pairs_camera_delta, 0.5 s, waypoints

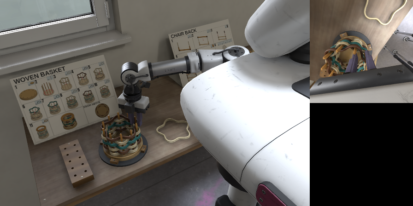R -76 76 1054, 5 81 59, 93 19 -33, 23. Base. Camera 813, -5 -80 -59

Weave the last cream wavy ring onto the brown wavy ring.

position x=+16 y=-55 z=-13
